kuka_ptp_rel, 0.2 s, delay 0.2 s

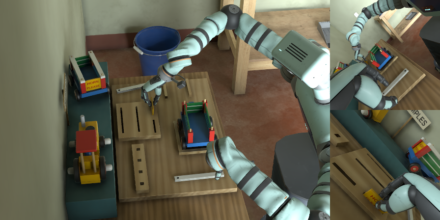R joints 121 73 -94 99 -122 69 -141, 662 -208 62, 0 0 -100, 100 4 0, 2, tips 13 31 105, 18 45 106, 3 46 106. L joints 98 88 -48 105 159 -96 -10, 498 218 157, 0 0 -100, -7 100 0, 15, tips 13 -20 104, 13 -59 105, 5 -37 62. Torso joints 88. Base. Camera 714 1273 1339, -5 -75 -66, -100 7 0

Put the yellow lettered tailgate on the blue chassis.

R: PTP_REL {A1 0.48, A2 -0.02, A3 0.10, A4 -0.22, A5 0.36, A6 0.47, A7 -0.51}
R: GRIP(0.0)
R: SET_thumb({thumb_x -0.7, thumb_y 1.6, thumb_z -1.5})
R: SET_index({index_x 0.1, index_y -1.7, index_z -1.5})
R: SET_middle({middle_x -0.3, middle_y -0.4, middle_z -0.9})
L: PTP_REL {A1 -0.01, A2 0.05, A3 0.02, A4 0.05, A5 0.02, A6 0.02, A7 -0.01}
L: GRIP(15.2)
